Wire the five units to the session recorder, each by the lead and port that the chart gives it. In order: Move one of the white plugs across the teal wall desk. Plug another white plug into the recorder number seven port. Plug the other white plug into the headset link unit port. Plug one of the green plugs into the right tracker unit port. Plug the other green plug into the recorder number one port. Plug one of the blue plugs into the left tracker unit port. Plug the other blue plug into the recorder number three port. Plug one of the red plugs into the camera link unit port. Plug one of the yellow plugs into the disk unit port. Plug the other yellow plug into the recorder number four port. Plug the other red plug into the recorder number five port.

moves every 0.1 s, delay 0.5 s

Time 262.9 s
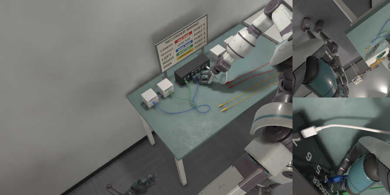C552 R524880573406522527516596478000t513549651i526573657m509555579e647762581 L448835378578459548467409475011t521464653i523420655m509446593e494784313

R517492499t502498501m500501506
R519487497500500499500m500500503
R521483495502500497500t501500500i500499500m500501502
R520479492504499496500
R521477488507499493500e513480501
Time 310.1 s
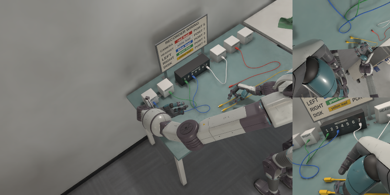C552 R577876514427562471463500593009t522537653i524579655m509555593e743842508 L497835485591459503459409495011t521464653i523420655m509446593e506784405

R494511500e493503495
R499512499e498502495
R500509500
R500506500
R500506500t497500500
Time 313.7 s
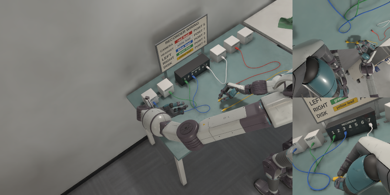C552 R561870516426560469465504594000t523545653i524570655m509556579e726846510 L497835485591459503460409495011t521464653i523420655m509446593e506784405

R519465536486510502500e510492512
R519465536486510503500e509492512
R520468536486511503500e509492511
R522473535486511502500
R524477536487511502500
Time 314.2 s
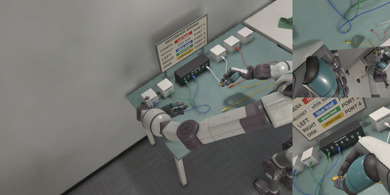C552 R567845533418550471481524595000t523546653i524570655m509556579e729842519 L497835485591459503459409495011t521464653i523420655m509446593e506784405

R526485536486511502500e515493505
R529493535485511503500e519492503
R531497535486511503500t502514495e521492500
R531500535486511502500e521493498
R531500536486511502500e519493498
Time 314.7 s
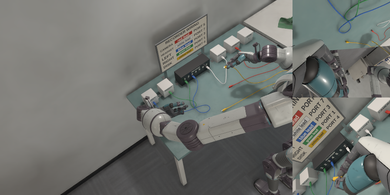C552 R578829550411539476496545589000t523546653i524570655m509556579e733838523 L497835485591459503460409495011t521464653i523420655m509446593e506784405

R531501536485511503500e518493498
R532502536485512502500e517494499
R531501535486511502500e515494500
R531502535486511502500e514494500
R532505535486511502500e513494498
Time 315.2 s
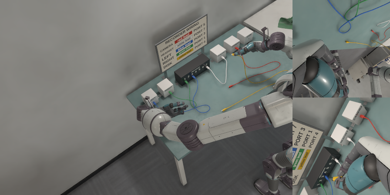C552 R596826572405528487511570571000t524546653i524570655m509556579e745833524 L497835485591459503460409495011t521464653i523420655m509446593e506784405

R532509534486511503500e512495496
R533514534486511503500t503513496e511497495
R534520533485511502500e510498495
R533522534486511502500e508498496
R533522534486511502500
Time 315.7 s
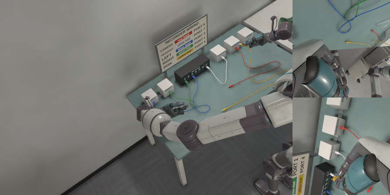C552 R611827589402521499518586548000t524546653i524570655m509556579e752831523 L497835485591459503460409495011t521464653i523420655m509446593e506784405

R534524533486512502500
R533524533486511502500
R532523533486511502500
R530523532487511502500
R523525529489509502500
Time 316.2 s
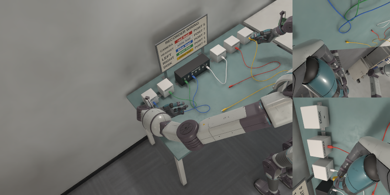C552 R629836608403518514520596520000t525546653i524570655m509556579e758829521 L497835485591459503460409495011t521464653i523420655m509446593e506784405

R516526527491507501500
R507528524493506500500
R499528521495505500500
R495530519496504500500
R494528519497503500500
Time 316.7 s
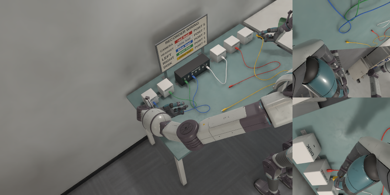C552 R647850626406518529516598491000t525546653i524570655m509556579e758829520 L497835485591459503460409495011t521464653i523420655m509446593e506784405

R494525516498503500500
R495522513498502500500
R497515509498502500500
R498509506
Rt501511497i502488496
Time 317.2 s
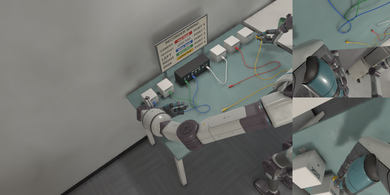C552 R649865638408520534513597478000t525546653i524570655m509556579e750831525 L497835485591459503459409495011t521464653i523420655m509446593e506784405

R500501501t500507498i501493498m500500499
Rt500506498i501494498
Rm500500501
Rt500506498
R500501500
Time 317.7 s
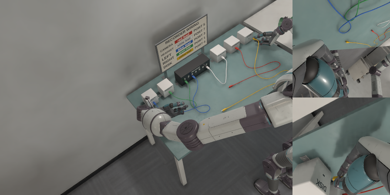C552 R647874644409520536512596475000t525546653i524570655m509556579e742832528 L497835485591459503459409495011t521464653i523420655m509446593e506784405

R498503501
R497506503
R495509506
R493511508
R493509508
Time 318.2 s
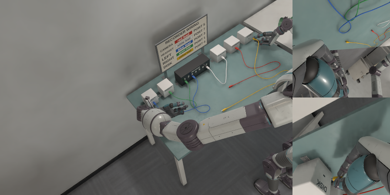C552 R647874644409521536512596475000t525545653i524570655m509556579e742832528 L497835485591459503459409495011t521464653i523420655m509446593e506784405

R494506506499501500500e494498507
R496503504
R498500503
hold
hold
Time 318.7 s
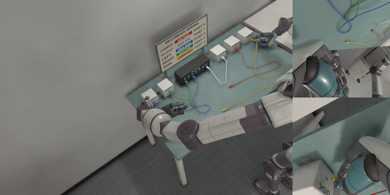C552 R644878647409521536512596475000t525545653i524570655m509556580e738832530 L497835485591459503459409495011t521464653i523420655m509446593e506784405

hold
R500501502
R499501503
hold
R498500502
hold
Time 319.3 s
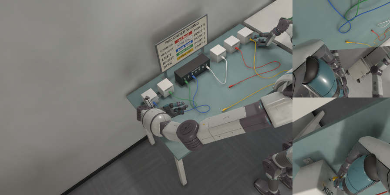C552 R643879649409521536512596474000t525545653i524570655m509556580e736832532 L497835485591459503459409495011t521464653i523420655m509446593e506784405

R498500501
R498501500
R498501500
R498501500
R498501501
